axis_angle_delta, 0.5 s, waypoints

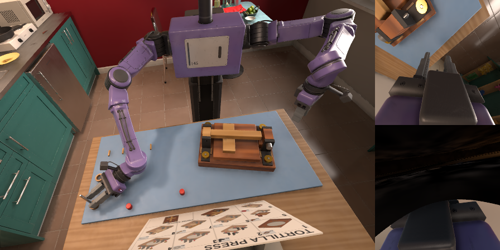R 728 -457 50, 59 -76 -26, 79 61 0, 30. L 464 334 169, 0 0 -100, -65 76 0, 38. Base. Camera 950 -41 709, -65 -8 -76, -1 100 -9

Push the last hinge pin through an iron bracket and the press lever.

right position: 0.4 -0.5 -0.2; rotation: 0.20 -0.29 0.94 0.2
left position: 0.0 0.0 0.0
base: 0.0 0.0 0.0
